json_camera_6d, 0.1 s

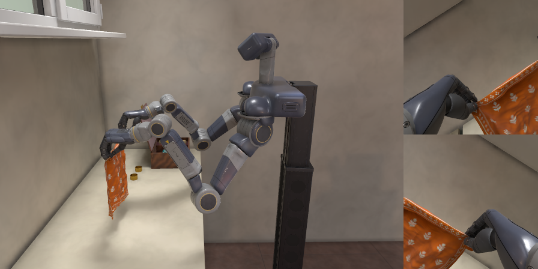R -341 -4 1347, -48 88 7, -86 -45 -24, 0, tips 15 37 125, 21 50 125, 4 50 127, -13 47 122, -27 48 110. L -333 68 1113, -48 77 42, 87 49 10, 0, tips 16 -38 124, 22 -50 126, 5 -47 125, -13 -47 122, -27 -49 110. Base. Camera 1542, 0 -96 -29
{"right": {"position": [-0.341, -0.004, 1.347], "rotation": [0.181, 0.174, -0.968, -0.861, -0.448, -0.242], "gripper": 0.000, "thumb": [0.015, 0.037, 0.125], "index": [0.021, 0.050, 0.125], "middle": [0.004, 0.050, 0.127], "ring": [-0.013, 0.047, 0.122], "little": [-0.027, 0.048, 0.110]}, "left": {"position": [-0.333, 0.068, 1.113], "rotation": [0.131, -0.405, 0.905, 0.865, 0.492, 0.095], "gripper": 0.000, "thumb": [0.016, -0.038, 0.124], "index": [0.022, -0.050, 0.126], "middle": [0.005, -0.047, 0.125], "ring": [-0.013, -0.047, 0.122], "little": [-0.027, -0.049, 0.110]}, "base": [0.000, 0.000, 0.000]}

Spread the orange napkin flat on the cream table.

{"right": {"position": [-0.341, -0.005, 1.349], "rotation": [0.181, 0.173, -0.968, -0.860, -0.449, -0.241], "gripper": 0.000, "thumb": [0.021, 0.079, 0.102], "index": [0.018, 0.026, 0.114], "middle": [0.005, 0.035, 0.119], "ring": [-0.012, 0.048, 0.122], "little": [-0.027, 0.048, 0.110]}, "left": {"position": [-0.333, 0.068, 1.114], "rotation": [0.131, -0.405, 0.905, 0.865, 0.492, 0.095], "gripper": 0.000, "thumb": [0.020, -0.077, 0.102], "index": [0.018, -0.026, 0.113], "middle": [0.005, -0.035, 0.118], "ring": [-0.013, -0.047, 0.122], "little": [-0.027, -0.049, 0.110]}, "base": [-0.013, -0.056, 0.000]}
